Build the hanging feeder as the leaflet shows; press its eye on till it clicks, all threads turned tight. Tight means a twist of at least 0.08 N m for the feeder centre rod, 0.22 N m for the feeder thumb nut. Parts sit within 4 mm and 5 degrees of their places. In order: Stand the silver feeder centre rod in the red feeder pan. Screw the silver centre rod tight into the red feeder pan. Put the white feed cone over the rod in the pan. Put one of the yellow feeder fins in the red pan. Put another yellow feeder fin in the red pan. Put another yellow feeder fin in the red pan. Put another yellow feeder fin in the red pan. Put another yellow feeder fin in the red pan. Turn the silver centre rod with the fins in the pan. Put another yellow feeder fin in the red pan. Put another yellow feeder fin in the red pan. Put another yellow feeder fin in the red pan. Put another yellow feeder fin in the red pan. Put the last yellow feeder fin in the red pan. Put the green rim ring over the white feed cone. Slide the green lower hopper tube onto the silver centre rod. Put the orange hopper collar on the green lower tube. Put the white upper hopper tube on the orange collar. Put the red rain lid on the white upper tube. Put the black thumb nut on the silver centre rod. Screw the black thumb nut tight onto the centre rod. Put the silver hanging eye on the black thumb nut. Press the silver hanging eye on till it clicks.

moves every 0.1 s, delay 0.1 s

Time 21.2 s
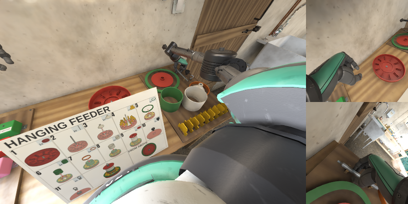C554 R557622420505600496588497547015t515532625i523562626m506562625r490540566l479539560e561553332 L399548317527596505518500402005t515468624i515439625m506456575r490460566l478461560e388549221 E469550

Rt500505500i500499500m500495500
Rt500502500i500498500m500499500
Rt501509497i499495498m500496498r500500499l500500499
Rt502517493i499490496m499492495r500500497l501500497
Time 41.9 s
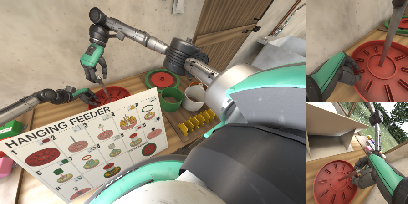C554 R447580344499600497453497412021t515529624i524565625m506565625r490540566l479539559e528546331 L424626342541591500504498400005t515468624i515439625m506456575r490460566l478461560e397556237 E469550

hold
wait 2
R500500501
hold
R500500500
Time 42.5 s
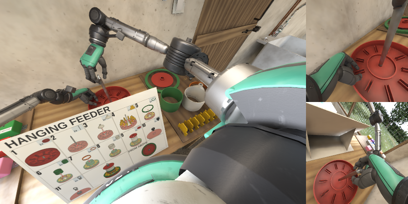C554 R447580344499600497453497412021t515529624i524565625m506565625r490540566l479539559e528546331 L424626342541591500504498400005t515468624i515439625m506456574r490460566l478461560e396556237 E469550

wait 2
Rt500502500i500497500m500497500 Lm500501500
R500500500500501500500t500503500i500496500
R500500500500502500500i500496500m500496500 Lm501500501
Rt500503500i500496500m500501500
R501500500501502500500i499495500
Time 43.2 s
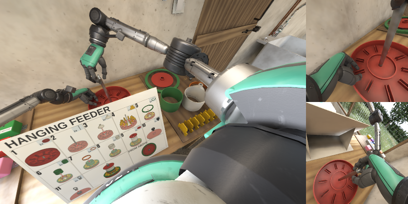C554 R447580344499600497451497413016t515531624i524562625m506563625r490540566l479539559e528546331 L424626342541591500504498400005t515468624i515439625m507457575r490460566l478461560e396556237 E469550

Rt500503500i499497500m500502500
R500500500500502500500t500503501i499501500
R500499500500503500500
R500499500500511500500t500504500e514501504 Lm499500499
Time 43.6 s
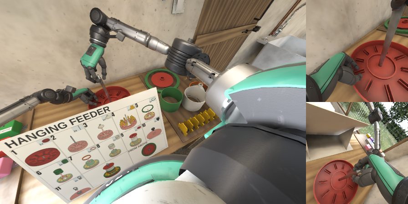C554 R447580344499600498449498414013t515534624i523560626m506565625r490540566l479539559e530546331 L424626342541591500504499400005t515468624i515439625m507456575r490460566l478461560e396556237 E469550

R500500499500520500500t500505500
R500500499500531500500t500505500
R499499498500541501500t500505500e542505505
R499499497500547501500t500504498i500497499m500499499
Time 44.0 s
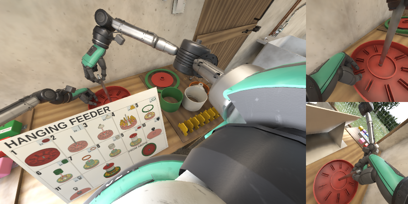C554 R447581344499600499421498439010t515538625i523562626m506565625r490540566l479539559e544548334 L424626341541591500504498400005t515468624i515439625m506456574r490460566l478461560e396556237 E469550

R499499497499550501500t501511496i499493498m500495499r500500498l500500498
R499499496499550501500t503518492i499489496m500492497r500500497
R498499496499549501500t504520491i498489496m500492497l501500497e513501500
R498498497499549500500t505520491i498489496m500493497r500500497e499503500
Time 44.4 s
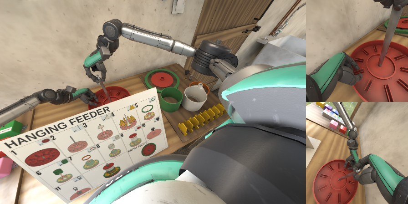C554 R447581343498600501400498508005t513541624i524560625m506562624r491540564l479539558e555548334 L424626341541591500504498400005t515468624i515439625m506456574r490460566l478461560e396556237 E469550

R498498498500550500500t506519492r500500497l501501498
R497498499500551500500l500500498
R498498499500552500500r500500497l500500498
R498498499500550499500e459493498
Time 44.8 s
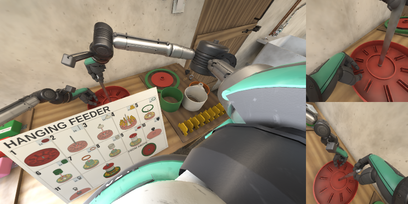C554 R447581342498600502433497574004t513541623i524559625m506561624r491540561l479540555e546548334 L424626341541591500504498400005t515468624i515439625m506456574r490460566l478461560e396555237 E469550

R498498500500546499500t507519492r500500497l500501498
R499498501500538499500
R500498500500528499500
R500498500500516499500r499501499l500501498e483496496
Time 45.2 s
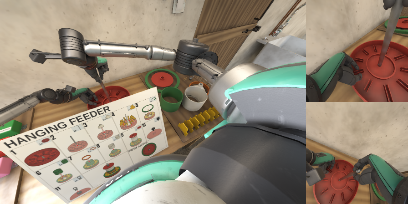C554 R446581342499600503489497599004t514541624i524560625m506561624r491540558l479540553e532547331 L424626341541591500504498400005t515468624i515439625m506456574r490460566l478461560e397555237 E469550

R500498500500506499500t506514495i498491497m499496499
Rt506513495m499497499
Rr500501499
Rl500501500
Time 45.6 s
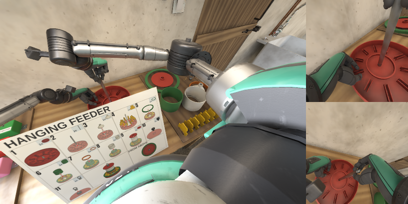C554 R446581342500600503498497600005t515540624i524560625m506560624r490541557l478541551e530546331 L424626341541591500504498400005t515468624i515439625m506456574r490460566l478461560e396556237 E469550

hold
Rt505514495r500502499
R501497499
hold
hold
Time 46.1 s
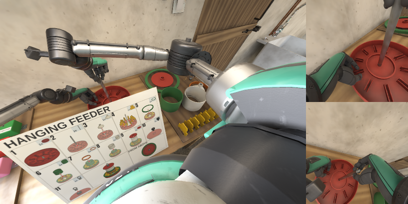C554 R446580342500600503498497600005t516541624i524560625m505560624r490543556l478542551e530546331 L424626341541591500504498400005t515468624i515439625m506456574r490460566l478461560e397555237 E469550

Rt503512496i498492497
R501498500500499500500t501504499i499497499m500499500
R500498500500498500500t500499500i500501500m500501500
R500498500500497500500t500499500i500501500
R501498499500489500500t500499500i500502500m500502500
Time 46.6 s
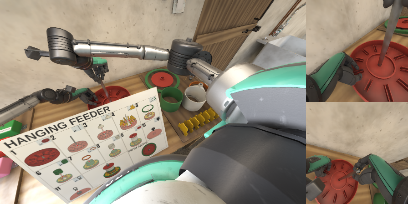C554 R446580342500600503495497600008t515538624i524562626m505561624r490543556l478542551e531546331 L424626341541591500504498400005t515468624i515439625m506456574r490460566l478461560e396555237 E469550

R501499499500480500500t500498500i500502500m500503500
R502500500500469500500t500494500i500505500m500506500r500499501l500500501
R502500500500459500500t500491500i500504500m500506501r500498504l500498503
R502500501500453500500i499501500m501504501l501497504e542498505
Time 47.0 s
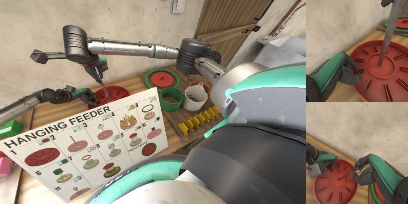C554 R447580342499600503453497588018t515533624i524567626m505567624r490542557l478542552e542547334 L424626341541591500504498400005t515468624i515439625m506456574r490460566l478461560e396556237 E469550

R502500501500451501500t500495500m501501501r500499507l500499504
R502500501500450501500m501498500l500500502
R501500501500449501500m500497500r500500504l500500502
R501500502500450501500r500500502
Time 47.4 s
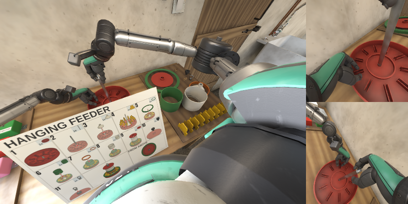C554 R447580342498600501405498531022t515529624i523566626m507567625r490541564l478540556e555546334 L424626341541591500504498400005t515468624i515439625m506456574r490460566l478461560e396556237 E469550

R500500503500451501500r500500502l500500502
R500501502499451500500
R500501502499450500500l500500502
R499500501500451500500l501499502
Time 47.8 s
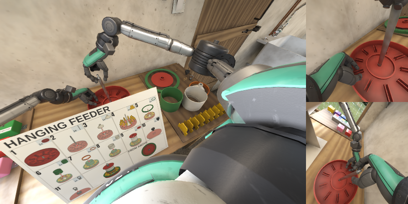C554 R447580343498600499409498459022t515528624i523566626m506566625r490541566l478540558e547548334 L424626341541591500504498400005t515468624i515439625m506456574r490460566l478461560e396556237 E469550

R499500500500454500500
R499500500500463500500
R499500500500473500500
R500500500501485500500
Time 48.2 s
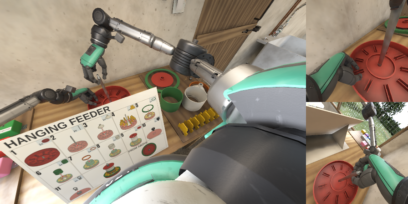C554 R447580343499600497445497416022t515528624i523566626m506566625r490541566l479539560e531546331 L424626341541591500504498400005t515468624i515439625m506456574r490460566l478461560e397555237 E469550

R501500500501495500500
hold
hold
R500500501500500500500
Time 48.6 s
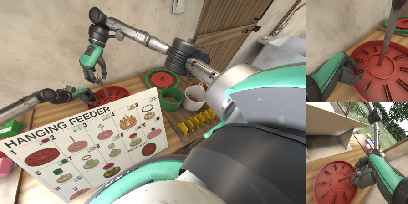C554 R447580343499600498449497414022t515528624i523566626m506566625r490541566l479539560e529546331 L424626341541591500504498400005t515468624i515439625m506456574r490460566l478461560e396556237 E469550

hold
Rt500505500i500494500m500495500
R500499500500501500500
R500499500500502500500i500494500m500495500
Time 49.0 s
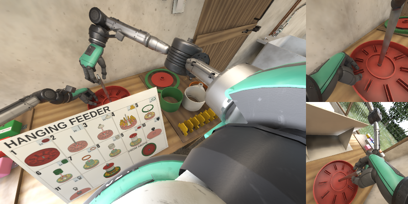C554 R447580344499600497449497414015t515532624i523561626m506562625r490541566l479539560e529546331 L424626341541591500504498400005t515468624i515439625m506456574r490460566l478461560e396556237 E469550

R500500500500502500500t500504500i500494500m500495500
Rt500504500i500494500m500500499
R500500500500502500500t500504500i500493500m500501500
Rt500501500m500499500
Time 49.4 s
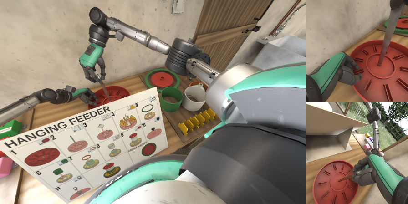C554 R447580344499600497447497415007t515536625i524555626m506562625r490541566l479539560e530546331 L424626341541591500504498400005t515468624i515439625m506456574r490460566l478461560e396556237 E469550

R500499500500501500500t500506498i499496498m500494499r500500499l500500499
R500499499500506500500t501512496i498495497m500491497r500500497l500500497e507498503
R500500500500515500500t501514495i499495497l501500497
R500499501500525500500t501515495i499495498m499491496r500500497
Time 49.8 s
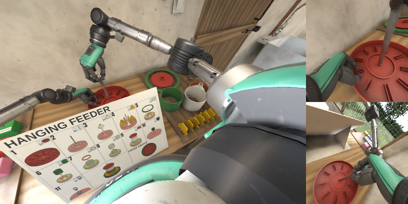C554 R447580344499600498438497422003t515537624i523552625m507560626r490541564l479539557e534547332 L424626341541591500504498400005t515468624i515439625m506456574r490460566l478461560e397556237 E469550

R500499501500536500500r500500497l501501498
R500499500500544501500m499490496l500500498
R500499500501548501500t501516493i498494497m499489495r500500497l500500498e541497503
R500498499500549500500t502519492i498492497m500487494r500500497l500500498
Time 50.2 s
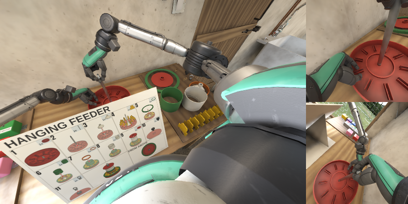C554 R447581344498600500404498473002t515538624i523551625m506560626r490540561l479539555e550548334 L424626341541591500504498400006t515468624i515438625m506456574r490460566l478461560e396556237 E469550

R499498498499548500500i498493497l500501498
R499498498499548501500r499501497l500501498e505503499
R499498498500550501500i499495498l500501498
R499498498500552500500
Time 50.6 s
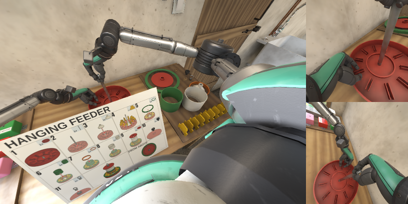C554 R447581343497600501411497545001t515539624i523550624m507561626r490541557l479541552e554548334 L424626341541591500504498400006t515468624i515439625m506456574r490460566l478461560e397556237 E469550

R498498498500552500500
R498498498500552499500i499496499m498485493r500502499l500501499e459497498
R498498498499550499500e455493496
R499499499500545499500 Lm500500501
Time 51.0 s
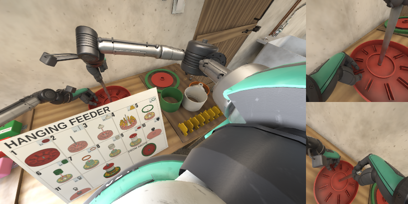C554 R446581343498600503467497594001t516539623i523549625m507561626r490543556l478542551e539547333 L424626341541591500504498400005t515468624i515439625m506456574r490460566l478461560e396556237 E469550

R499499499500536499500i498494497
R500499498500527499500e474497493
R501499498499514498500
R501499499499505498500
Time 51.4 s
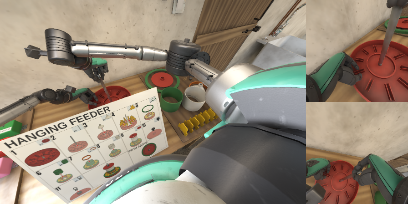C554 R446581343499600504506496600000t516539623i523548624m506561626r490543556l478542551e528546330 L424626341541591500504498400005t515468624i515439625m506456575r490460566l478461560e397556237 E469550

Rt501514495i499496498m499486493
Rt500512496i499497499m499487494
Rt500511496i499498499m499488494
Lm500500499
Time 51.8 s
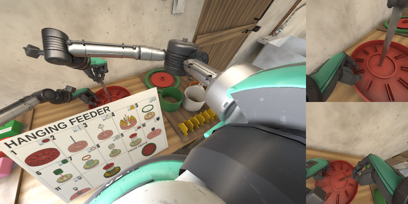C554 R446581343500600503507497600001t515539624i523548624m506561626r490543556l478542551e527546330 L424626341541591500504498400005t515468624i515439625m506456575r490460566l478461560e396556237 E469550

R500499499500499500500t500505498i500499499m500494497
Rt501500500i501500500m501500500
R501499499500499500500t500499500i500501500m500501500
R501499500500498500500t500499500i500502500m500501500
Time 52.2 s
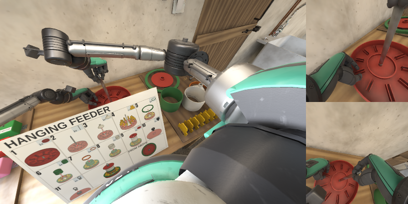C554 R446580343500600503506497600003t516537624i523549624m506562626r490543556l478542551e528546330 L424626341541591500504498400005t515468624i515439625m506456574r490460566l478461560e396556237 E469550

R500499500500492500500t500498500i500503500m500502500
R501499500500484500500t500497500i500504500m500503500
R502499500500474500500t500493500i501514501m500507499r500499502l500499501
R502500500500464500500t500493500i501514501m500504499r500498506l501498505
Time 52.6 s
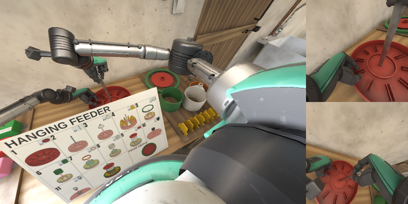C554 R446580343500600503482497598012t516534624i523555624m506566626r490543556l478542551e534546332 L424626341541591500504498400005t515468624i515439625m506456574r490460566l478461560e397556237 E469550

R502500500500456500500i500511501m500500499r500499504l500499504
R502500500500452500500i500504501m500497500r500499503l500499503e542499505
R502499501500450501500r500498504l501498503
R501499502500450501500l501498503
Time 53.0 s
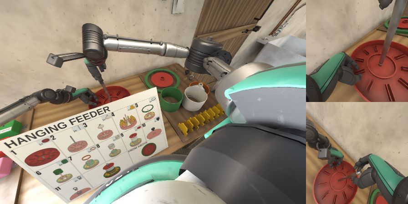C554 R446580343499600502423497563022t516529624i524566625m506566625r490540562l478539556e550546335 L424626341541591500504498400005t515468624i515439625m506456574r490460566l478461560e396556237 E469550

R501500502500451501500 Lm500501501
R501500502499452501500r500500502l500500501
R500500503499452500500l500501501
R499500503500451500500r500501501
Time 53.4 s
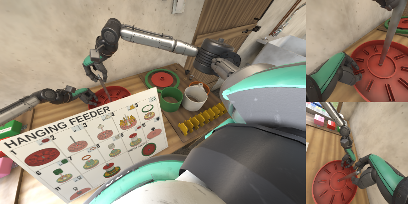C554 R447580344498600500400498495022t516529624i524566626m506565625r490539565l478538558e553547334 L424626341541591500504498400005t515468624i515439625m506457575r490460566l478461560e396556237 E469550

R499500502500452500500r500501501l500501501 Lm500500499
R499500501499454500500
R500500500499460501500 Lm500499499
R500500500500469501500
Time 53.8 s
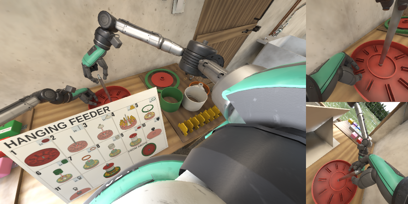C554 R447580344498600497425497433022t516529624i524566626m506565625r490540566l478539559e539548333 L424626341541591500504498400005t515468624i515439625m506457574r490460566l478461560e396556237 E469550

R500500500501480500500
R500500500501491500500
hold
hold
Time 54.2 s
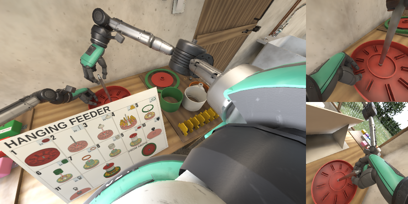C554 R446580344498600498439497421022t516529624i524566626m506565625r490540566l478539559e533547332 L424626341541591500504498400006t515468624i515439625m506456574r490460566l478461560e396556237 E469550

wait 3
R500501501
hold
hold
Lm500501501
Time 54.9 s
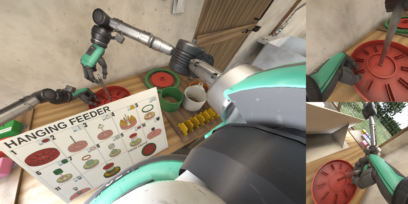C554 R446581344498600498439497421022t516529624i524566626m506565625r490540566l478539559e533547332 L424626341541591500504498400005t515468624i515439625m506457575r490460566l478461560e396556237 E469550

hold
Rt499501501i500497500m500497500
Rt499503501i500494500m500495500
R500500499500501499500i500494500m500495500 Lm500500499
R500500499500502499500t500505500i500494500m500495500
R500499500500502500500t500506500i500494500m500495500
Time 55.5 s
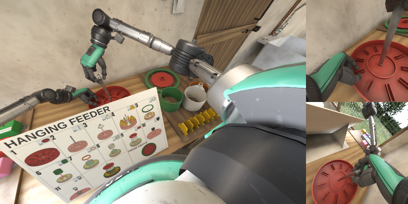C554 R446581344499600498438498422013t515532625i524560626m506560626r490540566l478539559e533547332 L424626341541591500504498400005t515468624i515439625m506457575r490460566l478461560e396556237 E469550

Rt500506500i500498500m500495500
R500500500500501500500t500506500m500495500
R500500500500502500500t500500499m500495500
R500500500500503500500t501506498i499494498m500498499 Lm500499500
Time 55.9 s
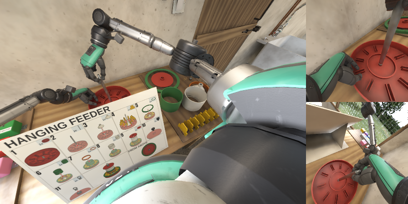C554 R446580344499600498436498423006t515535625i524559626m506554626r490540566l478539559e534547332 L424626341541591500504498400005t515468624i515439625m506457574r490460566l478461560e396556237 E469550

R501500500500510500500t501514495i498490497m500496497r500500498l501500499e513499503
R501500500500519500500t502519494i498489496m500495496r500500497l501500497
R502499499500529500500i498490497
R502499498500537501500r500500497l501500497
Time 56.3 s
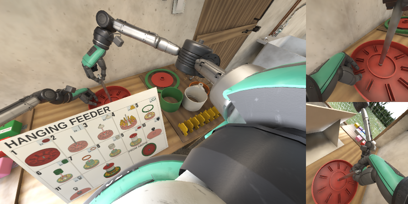C554 R447581344499600499417498444003t513538624i525557626m506553624r490540564l479539557e542548333 L424626341541591500504498400006t515468624i515439625m506456574r490460566l478461560e396556237 E469550

R502499498500543501500t504517494i497489496m499495497r500500497
R502499497500545500500t505518493i496488495m499493497l501501498
R501499497500546500500t506520492i496487495m500492496r500500497l500500498e522491501 Lm500501500
R499498497500547501500t506521492i496486495l500500498
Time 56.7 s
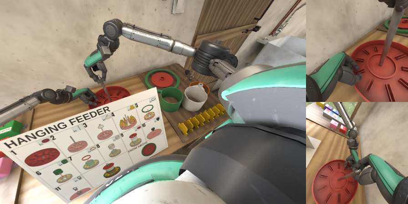C554 R447581344498600500400498507002t513538624i524558626m506553624r490540560l479540554e555547334 L424626341541591500504498400006t515468624i515439625m506456574r490460566l478461560e396556237 E469550

R499498497500547501500r500501497l500500498
R498498497500546500500i497485494l500501498
R497498498500547499500e474496501
R497498499501547499500m499494497r499501498l500501499
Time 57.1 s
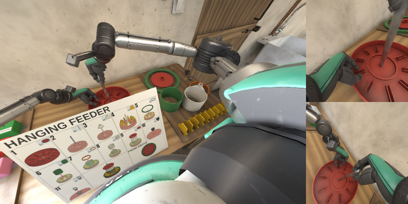C554 R447581343498600501429498570002t514538624i525557626m507553624r490541558l479540552e550545335 L424626341541591500504498400005t515468624i515439625m506457574r490460566l478461560e396556237 E469550

R497498499501545500500
R497498500501541500500t506521491r500501499l500501499
R498499500500533499500e466497495
R499499500500525499500t507521491r500502499
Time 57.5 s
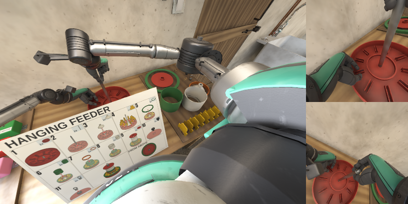C554 R447581343498600503481497598001t513539624i526557626m506551624r490542556l478541551e536545333 L424626341541591500504498400005t515468624i515439625m506457574r490460566l478461560e396556237 E469550

R500498501501514499500
R500498501
hold
Rt508521492i495485494m500497499
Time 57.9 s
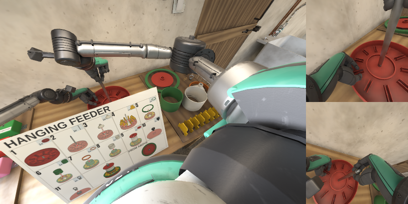C554 R447581343499600504493496600000t513539624i526557626m506551623r490543556l478542551e532545332 L424626341541591500504498400005t515468624i515439625m506457574r490460566l478461560e396555237 E469550

hold
hold
R500498500
R500497500
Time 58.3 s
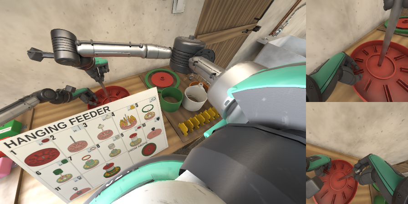C554 R447581343500600504493496600001t514539624i525558626m506551624r490543556l478542551e532545332 L424626341541591500504498400005t515468624i515439625m506457574r490460566l478461560e396555237 E469550

hold
Rt508521491i496483493
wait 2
Rt504511496i497491497m500499499
R500498499500499500500t499500500i499500500m500501500
R501498499500498500500t500499500i499501500
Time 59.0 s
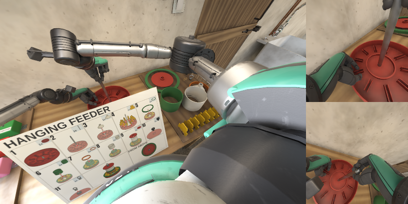C554 R447581343500600504493496600001t514538624i527558626m506550624r490543556l478542551e532545332 L424626341541591500504498400005t515468624i515439625m506457574r490460566l478461560e396555237 E469550

R501498499500497500500t500499500i499502500m500502500
R500498500500490500500t500498499i499502499m500503500
R500499500500480500500t500497499i499502499m500504500
R501500500500469500500t501492500i499506499m500512501r500498504l500499503
